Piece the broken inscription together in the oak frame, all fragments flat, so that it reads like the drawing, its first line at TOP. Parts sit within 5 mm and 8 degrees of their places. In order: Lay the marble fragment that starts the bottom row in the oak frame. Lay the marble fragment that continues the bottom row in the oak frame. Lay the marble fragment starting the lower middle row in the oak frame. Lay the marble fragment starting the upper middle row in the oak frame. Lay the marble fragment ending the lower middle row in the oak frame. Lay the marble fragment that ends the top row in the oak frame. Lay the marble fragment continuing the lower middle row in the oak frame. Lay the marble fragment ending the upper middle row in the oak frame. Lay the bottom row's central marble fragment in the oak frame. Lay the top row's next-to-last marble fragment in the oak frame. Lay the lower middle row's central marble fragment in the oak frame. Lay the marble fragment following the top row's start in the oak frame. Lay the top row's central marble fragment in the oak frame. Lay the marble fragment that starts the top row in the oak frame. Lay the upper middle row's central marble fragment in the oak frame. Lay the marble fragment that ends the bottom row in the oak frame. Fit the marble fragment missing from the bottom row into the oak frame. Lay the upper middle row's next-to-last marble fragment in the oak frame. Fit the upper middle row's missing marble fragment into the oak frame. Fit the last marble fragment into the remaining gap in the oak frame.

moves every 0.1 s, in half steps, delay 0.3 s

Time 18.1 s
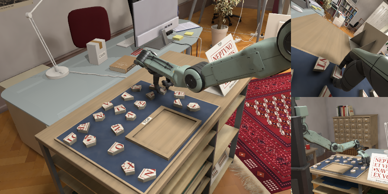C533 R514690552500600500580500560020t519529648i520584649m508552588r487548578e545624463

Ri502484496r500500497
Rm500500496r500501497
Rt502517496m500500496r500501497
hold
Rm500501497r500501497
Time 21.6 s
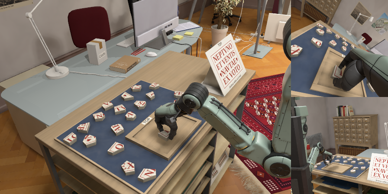C533 R511677444501600501434500576020t519529648i520583650m508554575r486551568e600665396

R499510498
hold
hold
hold
hold
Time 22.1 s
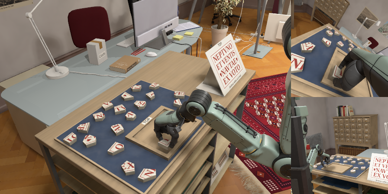C533 R511682438500600500428500570020t519529648i520583650m508554575r486551568e607665394

hold
R498502501500500498500
R496506501
R496512501
R498516500
R500516498
R500514498
R501508496
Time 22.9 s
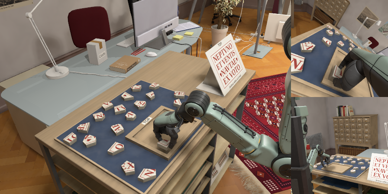C533 R510683439501600500428500570020t519529648i520583650m508554575r486551568e606665394

R501504496
R500502498
R500502498
hold
R500502500
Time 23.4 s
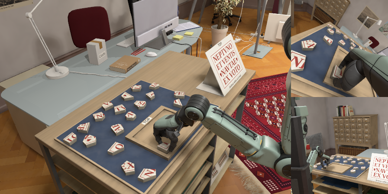C533 R510686438501600500428500570020t519529648i520583650m508554575r486551568e608665393

hold
hold
hold
hold
R500498500
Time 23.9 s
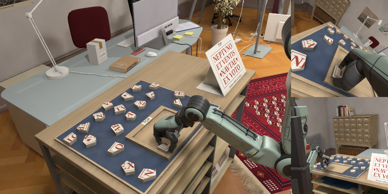C533 R510687438501600500428500570020t519530648i520583650m508554575r486551568e608665393

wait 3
R500500500t501508498i501492498
R500502500t499500500i500499500
Rt500499500i500501500
hold
Rt501500500i500501500
Rt500499500i500501500
R500496500t500498500i500501500
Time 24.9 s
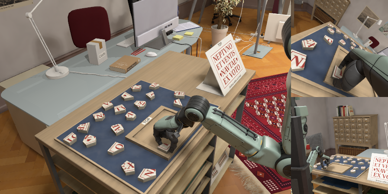C533 R510687438501600500428500570023t519528649i520585650m508554575r486551568e608665393

R498490500
R493478496500502500500t500495500i500504500m500499502r500499502
R481470487500504500500t500492500i500508500m500499507r500498506
R451472472500510500500t500489500i500511500m500498509
R425480455500518500500m500499509r501499507
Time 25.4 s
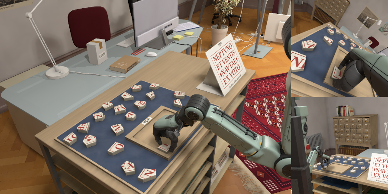C533 R510685438500600500428500570025t519526649i520586650m508554576r486551568e608665394

R408490445500522500500m500500507r501499506
R405496444500522500500r501499505
R407498444498520500500m500501503
R412502448498520500500r500500502
R428506458500516502500
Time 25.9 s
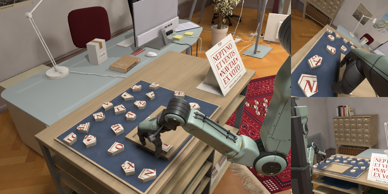C533 R492680427500600501439500580041t519515649i520597650m508552587r487549577e591665398

R450508469500510502500
R475506484500506502500
R495504497
hold
hold
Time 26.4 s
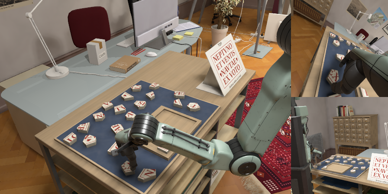C533 R473681415500600500452500588042t519514648i520597650m508553589r487548580e569662396

hold
hold
R500500500
hold
hold
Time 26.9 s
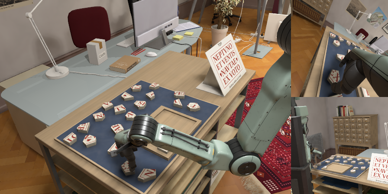C533 R473682415500600500453500588042t519514648i520597650m508553589r487548580e568662396

R500510500
R500518500500498500500
R500524502
R500528502t500502500i500498500
R500526500t500503500
R500518500t501508500i501493500m500500498r500500498
R500512500t500502500i500498500m500499500r499500500
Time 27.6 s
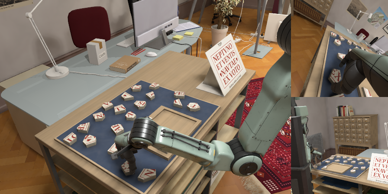C533 R472685415500600500452500588042t519514648i520597650m508553589r487548580e570662396

Rt500504500i500496500
R500502500t500505500i500496500m500500501r500500501
Rt500509500i500496500
Rt500499500i500499500
Rt500505499i500493499m500500499r500500499
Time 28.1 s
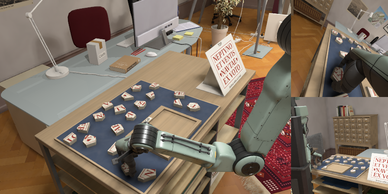C533 R472690415500600500452500588034t519519649i520593650m508552589r486548579e572663396

Rt501511498i501485498m500500496r500500496
Rt501517497i502482497
Ri502484497m500500496r500500496
Rt501519497i502482497m500500496r500500497
Rm500500496r500500497
R500496500m500500496r500500497
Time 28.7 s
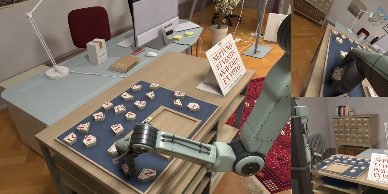C533 R472690415500600500452500588030t519522648i520589650m508553586r487549577e572663396

R500490500m500500496r500501497
R500474500
R503460503500498500500m500500497r500501497
R514452512500492500500
R533454525500484500500m500501497r500501497
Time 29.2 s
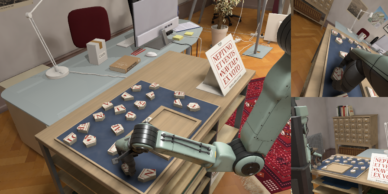C533 R472689415500600500452500588030t519522649i519589650m508553580r487549572e571663396

R563468544500470500500
R586484562500458500500
R586492562500456500500r500501499
R576496553500462500500
R566502549500466498500
